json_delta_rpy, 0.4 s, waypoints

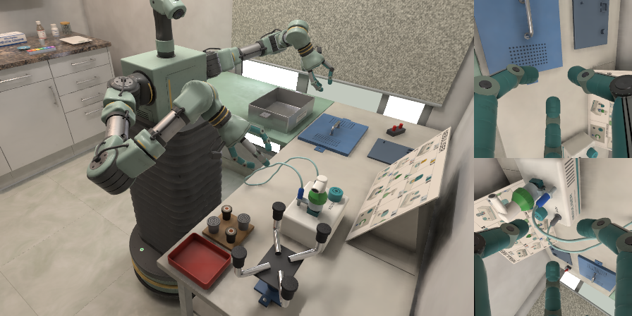R 551 -156 234, 61 36 -70, -71 64 -30, 59, tips 0 -38 146, 32 19 147, -33 19 147. L 487 429 262, 52 25 -82, 71 41 57, 37, tips 0 27 146, 23 -13 146, -23 -13 147. Base. Camera 885 -764 705, -46 68 -57, 81 59 4

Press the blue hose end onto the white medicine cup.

{"done": true}
